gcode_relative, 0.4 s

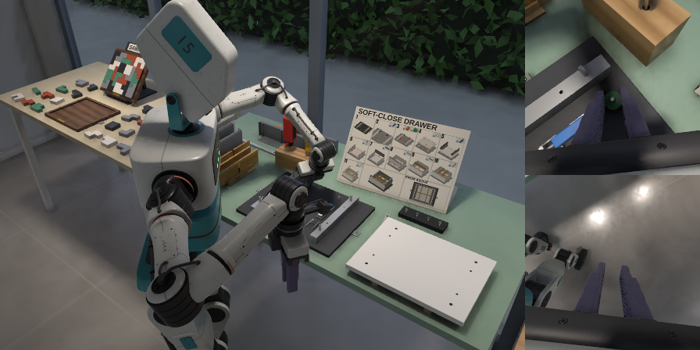R 330 -361 213, 0 0 -100, 25 -97 0, 25. L 435 322 17, -18 51 -84, 94 34 0, 25. Base. Camera 283 -1117 1027, -1 83 -56, 100 -2 -4

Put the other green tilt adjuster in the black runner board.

T2 G91 G1 X0.0 Y0.0 Z0.0 A0.0 B0.0 C0.0 S37.5
